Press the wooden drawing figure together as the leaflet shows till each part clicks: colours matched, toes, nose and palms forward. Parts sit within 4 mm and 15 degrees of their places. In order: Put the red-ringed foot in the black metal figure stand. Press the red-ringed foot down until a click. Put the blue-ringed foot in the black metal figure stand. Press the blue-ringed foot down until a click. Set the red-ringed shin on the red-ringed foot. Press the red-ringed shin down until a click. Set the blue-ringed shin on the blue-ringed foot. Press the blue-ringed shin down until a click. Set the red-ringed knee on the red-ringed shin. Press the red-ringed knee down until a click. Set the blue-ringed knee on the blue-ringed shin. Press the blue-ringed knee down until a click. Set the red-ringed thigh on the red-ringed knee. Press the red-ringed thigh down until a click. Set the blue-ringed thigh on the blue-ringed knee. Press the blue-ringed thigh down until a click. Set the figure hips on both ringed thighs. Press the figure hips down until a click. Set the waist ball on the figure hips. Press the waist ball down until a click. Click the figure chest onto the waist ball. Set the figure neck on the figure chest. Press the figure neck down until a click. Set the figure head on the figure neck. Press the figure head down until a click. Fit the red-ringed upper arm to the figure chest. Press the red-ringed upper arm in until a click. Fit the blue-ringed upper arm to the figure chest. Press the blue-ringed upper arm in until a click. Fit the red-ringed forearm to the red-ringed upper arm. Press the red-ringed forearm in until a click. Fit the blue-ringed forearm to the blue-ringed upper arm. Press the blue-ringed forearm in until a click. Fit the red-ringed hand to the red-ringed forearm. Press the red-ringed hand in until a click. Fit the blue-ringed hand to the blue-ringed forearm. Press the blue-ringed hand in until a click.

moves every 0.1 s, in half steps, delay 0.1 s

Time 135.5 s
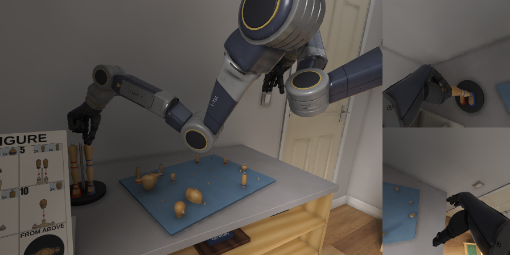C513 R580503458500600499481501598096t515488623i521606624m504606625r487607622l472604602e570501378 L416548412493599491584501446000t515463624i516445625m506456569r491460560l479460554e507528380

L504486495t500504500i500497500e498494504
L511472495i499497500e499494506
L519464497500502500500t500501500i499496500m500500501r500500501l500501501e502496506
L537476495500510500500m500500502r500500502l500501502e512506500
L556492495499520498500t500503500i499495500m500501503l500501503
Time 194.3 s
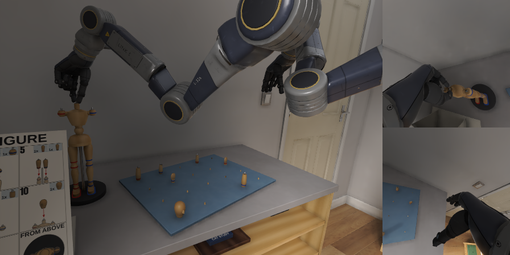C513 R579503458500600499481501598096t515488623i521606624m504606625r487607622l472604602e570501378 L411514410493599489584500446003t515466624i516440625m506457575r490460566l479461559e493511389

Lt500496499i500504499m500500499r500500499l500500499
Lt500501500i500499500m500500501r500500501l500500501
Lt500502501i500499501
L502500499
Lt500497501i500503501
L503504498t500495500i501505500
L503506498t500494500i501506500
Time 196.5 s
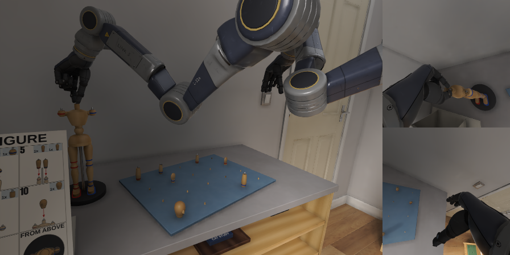C513 R579503458500600499481501598096t515488623i521606624m504606625r487607622l472604602e570501378 L411513410493599489584500446000t514464624i516442625m507456570r490460562l479460555e493511389

L543498489500494500500i500499500l500500502
L555516489499490498500t500508500i499492500m500500502r500500502e540530503
L563526491499486498500t500516500i499484500m500500502r500500502l500500502
L570536491500480500500
L576542490500476500500t501509500i500491500m500500502r500500502
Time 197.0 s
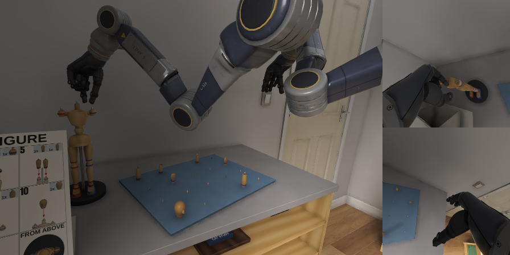C513 R579503458500600499481501598096t515488623i521606624m504606625r487607622l472604602e570501378 L425516407494599488589500454018t514476624i515430626m507456573r490460565l478461558e505520388

L581548489500472500500l500500501
L585554491499470498500
L585558491499468498500
L583560490499466498500
L583562485499466498500
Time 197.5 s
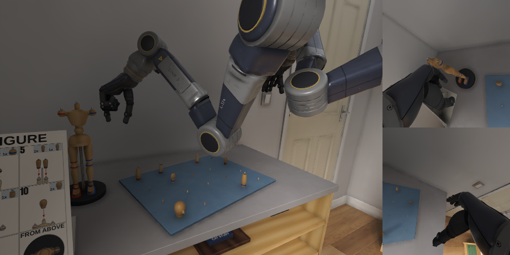C513 R579503458500600499481501598096t515488623i521606624m504606625r487607622l472604602e570501378 L447531405497599487598500482027t515482624i515424626m507456574r490460566l478461559e524535377

L582562484500468500500
L581562479500470500500
L579562476499470498500
L578560470499472498500
L575558462501476497500
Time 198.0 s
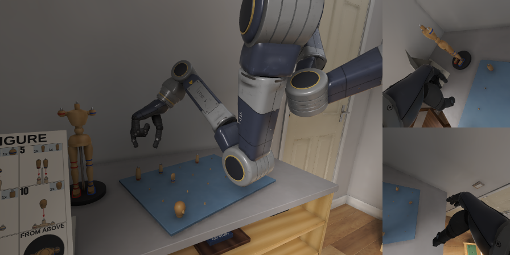C513 R579503458500600499481501598096t515488623i521606624m504606625r487607622l472604602e570501378 L468547400500599486600501509027t515482624i515424626m507456574r490460566l478461559e534542360

L569554456501480497500
L564550455499484498500
L556546457499486498500
L547542463501488497500
L540540470501490497500
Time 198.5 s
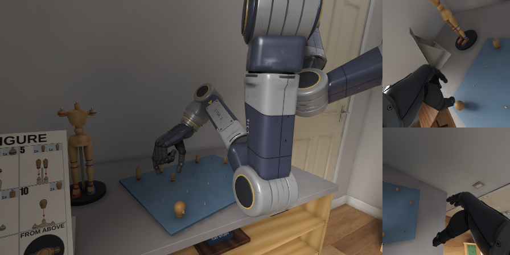C513 R579503458500600499481501598096t515488623i521606624m504606625r487607622l472604602e570501378 L487563388503599487596501528027t515482624i515424626m507456574r490460566l478461559e533544332

L533536474499492498500
L525534479
L515530486499498498500
L509522492
hold
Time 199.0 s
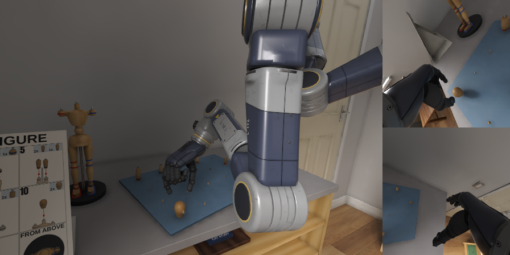C513 R579503458500600499481501598096t515488623i521606624m504606625r487607622l472604602e570501378 L493572382505599486594500533027t515482624i515424626m507456574r490460566l478461559e531543324

hold
hold
hold
L501518497
L502536496
L502540496503502501500
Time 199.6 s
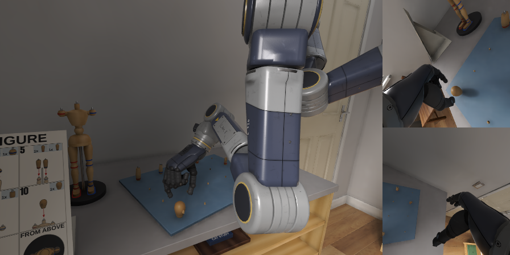C513 R579503458500600499481501598096t515488623i521606624m504606625r487607622l472604602e570501378 L493576382505599486594500533027t515482624i515424626m507456574r490460566l478461559e531542322

L502536496
L502524496500500500500
L503512498
L503506501
hold
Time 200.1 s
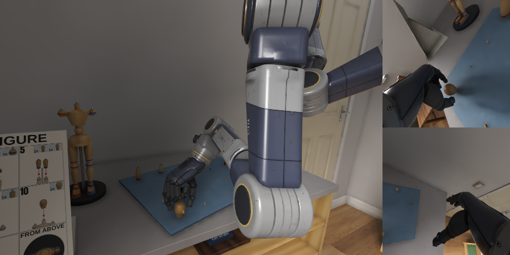C513 R579503458500600499481501598096t515488623i521606624m504606625r487607622l472604602e570501378 L494583381505599487595500532027t515482624i515424626m507456574r490460566l478461559e530542320

hold
Lt500495500i500505500
Lt500494500
Lt500494500i500506500
Lt500495500i500506500
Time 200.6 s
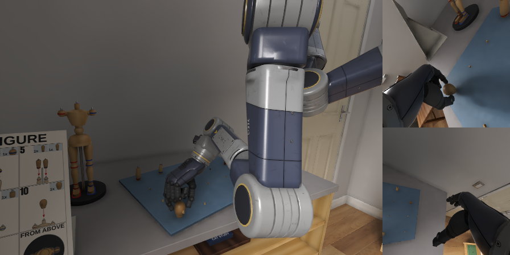C513 R579503458500600499481501598096t515488623i521606624m504606625r487607622l472604602e570501378 L494584382505599487595500532019t515477624i515429626m507456574r490460566l478461559e530542320

Lt500496500i500506500
Lt500499499i500503499
Lt500495498i501506498m500500499r500499499l501500499
Lt500490497i501510497m500500497r500500497l501500497
Lt501488498i502511498
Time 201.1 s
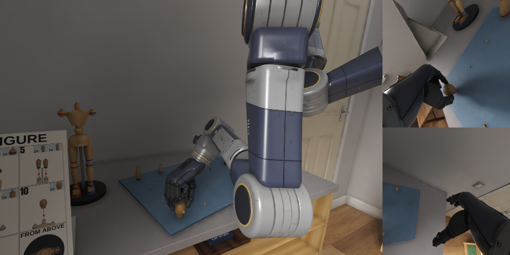C513 R579503458500600499481501598096t515488623i521606624m504606625r487607622l472604602e570501378 L494584382505599487595500532017t515476624i515432625m507456574r490460566l479461559e530542320

Lm500500497r500500497l500500497
Lm500500497r500500497l500500498
Li501511497m500500497r500500497l500500498
Lm500500497r500500497l501499498
hold
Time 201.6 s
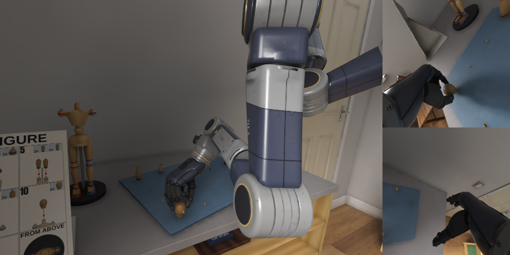C513 R579503458500600499481501598096t515488623i521606624m504606625r487607622l472604602e570501378 L494584382505599487595500532015t515475624i516433625m507456569r491460561l479460555e530542320

Li501510497m500500497r500499497l500499498
hold
Lm500500497l500500498
Lm500500497r499499499l500499498
hold
hold
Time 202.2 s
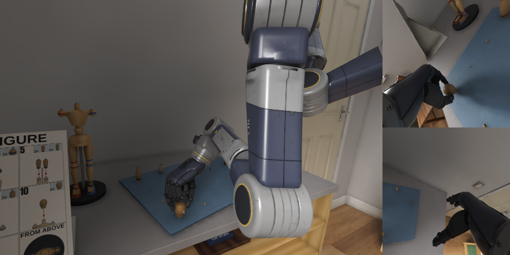C513 R579503458500600499481501598096t515488623i521606624m504606625r487607622l472604602e570501378 L494584382505599487595500532016t515475624i515433625m507456564r490459557l479459551e530542320

L501486497t501492498i501508498m500499499r500499499
L497472499t501494499i501506499m500499500
L490464506t500495499i501505499m500500501r500499500l500500501
L481460515t500495499i501504499m500500502r500499501l500501502
L472456523t499496499i500504499m500500503r500500502
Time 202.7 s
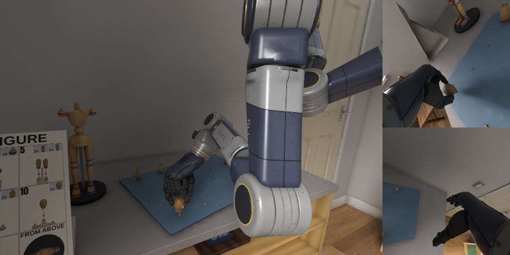C513 R579503458500600499481501598096t515488623i521606624m504606625r487607622l472604602e570501378 L492578383505599487595500532016t516475624i515432625m507455563r490458557l478458551e532543324

L463454528i500504499m500500503r500501502l501501502
L455450533t500497499i500503499r500501502
L449446535m500501502r500500502l501500502
L444438531r500500502l500500502
L439430527m500500502
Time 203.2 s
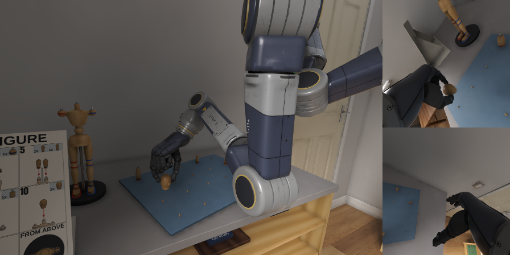C513 R579503458500600499481501598096t515488623i521606624m504606625r487607622l472604602e570501378 L479564392505599487595499532017t515476624i515432625m507456567r490458560l479459554e535544346

L434424523501504502500
L432424520501506502500t500497500
L432424517501506502500i500503500r500500501
L431422515501508502500
L431422515499508503500m499500501e461456584
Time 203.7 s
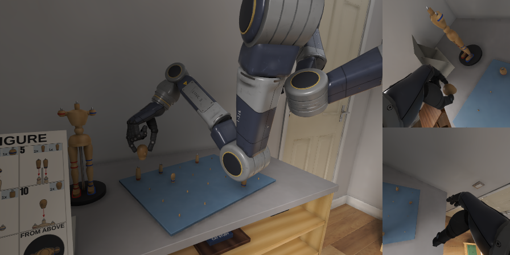C513 R579503458500600499481501598096t515488623i521606624m504606625r487607622l472604602e570501378 L460543398505599487596499528017t515476624i515431625m507456568r490459561l478460555e529537373

L431424515499508503500l501501501
L430424513501508502500
L429424512501510502500
L429428512500510500500
L430430513500508500500
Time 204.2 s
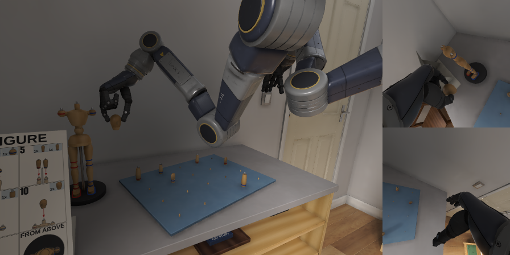C513 R579503458500600499481501598096t515488623i521606624m504606625r487607622l472604602e570501378 L441524402504599487598499521017t515476624i515431625m506456569r490459562l479460556e517525389

L433434514501508502500
L439442512501506502500
L445450511501506502500
L450456511
L454466510503504501500
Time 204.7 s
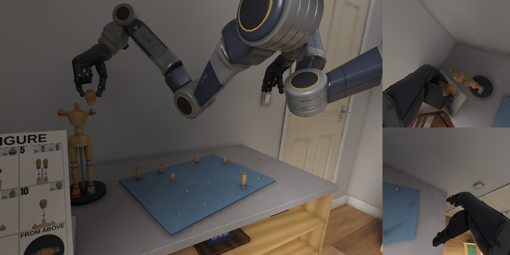C513 R579503458500600499481501598096t515488623i521606624m504606625r487607622l472604602e570501378 L422507406503599486599499514017t515476624i515431625m506456569r490459562l479461556e501507397

L459476510
L468488509501502502500
L477498508
L488500503
hold
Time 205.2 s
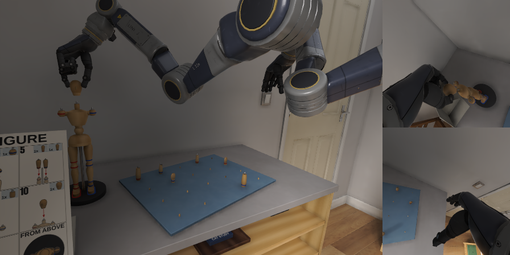C513 R579503458500600499481501598096t515488623i521606624m504606625r487607622l472604602e570501378 L410503410503599487599498512017t515476624i515431625m506456569r490459562l479461556e493498397

hold
hold
hold
hold
L505498497
hold
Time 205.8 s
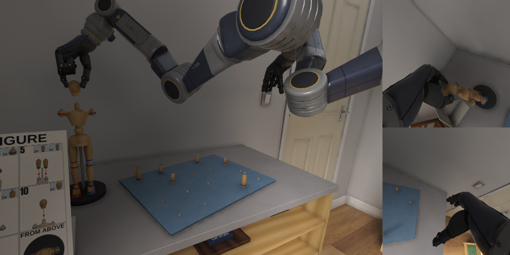C513 R579503458500600499481501598096t515488623i521606624m504606625r487607622l472604602e570501378 L410503410503599487599499512017t515476624i515431625m506456569r490459562l479461556e493498397

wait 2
Lt500493499i501508499
Lt500489497i502512497m500500498r500500498l500499498
Lm500500497r500500497
Lt501488497i502513497l500500498
Lm500500497r500499497l500499498
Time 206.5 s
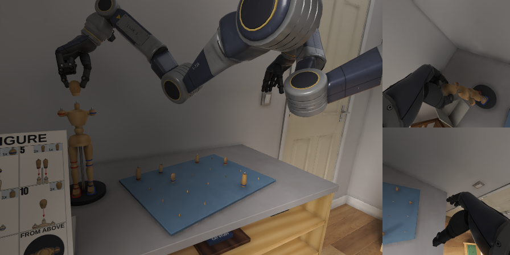C513 R579503458500600499481501598096t515488623i521606624m504606625r487607622l472604602e570501378 L411503410503599487599499512015t515475624i515433625m506456567r490459560l479460554e493499397

Li501511497m500500497l500499498
L503498498r500499498l500499498
L504506500501500502500m500499498r499499498l500499498
L504514500499500503500
L504516500499500503500
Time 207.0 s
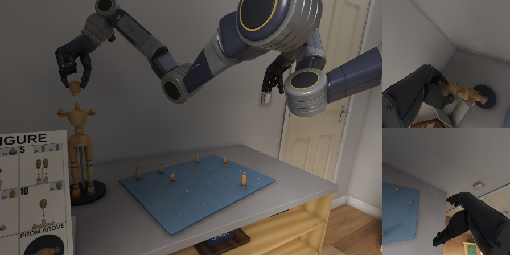C513 R579503458500600499481501598096t515488623i521606624m504606625r487607622l472604602e570501378 L411503410502599487599499512015t515475624i515433625m506456563r490457557l478458552e493499397

L503512498
L502508496
L502506496
hold
hold
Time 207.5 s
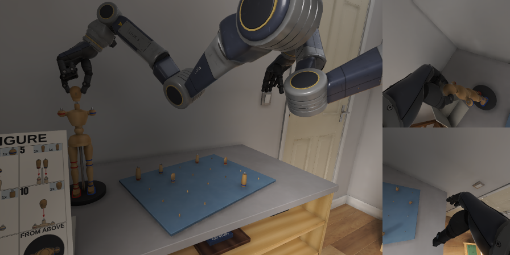C513 R579503458500600499481501598096t515488623i521606624m504606625r487607622l472604602e570501378 L411507410501599487599500512016t515475624i515433625m506455563r490457556l478458551e495502396

hold
L502502499
L502504499
L503508498
L503510498
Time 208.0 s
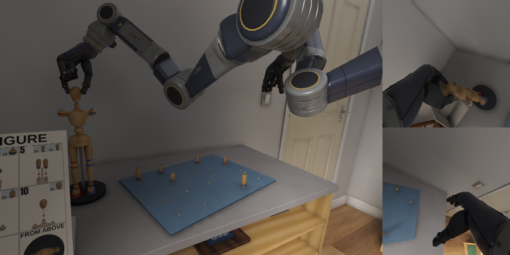C513 R579503458500600499481501598096t515488623i521606624m504606625r487607622l472604602e570501378 L411508410501599487599500512016t515475624i515433625m506455563r490457556l478458551e495503396

hold
hold
Lt500491498i501509498
Lt500497500i500503500
Lt500501500i500499500
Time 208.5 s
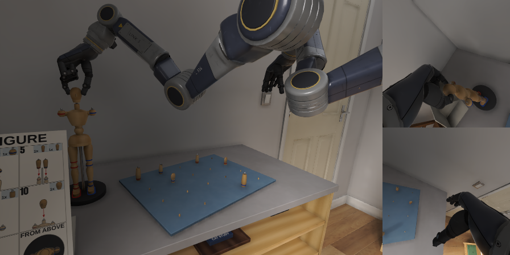C513 R579503458500600499481501598096t515488623i521606624m504606625r487607622l472604602e570501378 L411508410501599487599501512016t515475624i515433625m506455563r490457556l478458551e495503396

Lt500502500i500498500
Lt500503500i500497500
hold
Li500498500
Lt501500500m500501503r500501502l500501501
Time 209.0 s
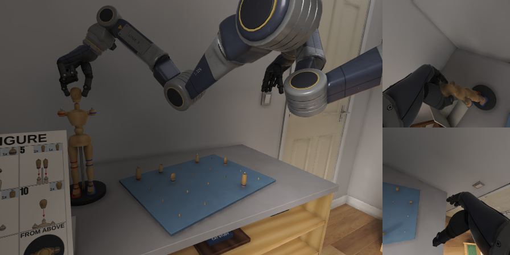C513 R579503458500600499481501598096t515488623i521606624m504606625r487607622l472604602e570501378 L411509410501599487599500512021t514479624i515429625m506455563r490457556l478458551e495503396

L503494498m500501507r500500504l501502505
L501484497m500502507r500501504l500501503
L498472497t500496500i500504500m500500508r500502508l501502507
L501472497t500495500
L503478498i501505500
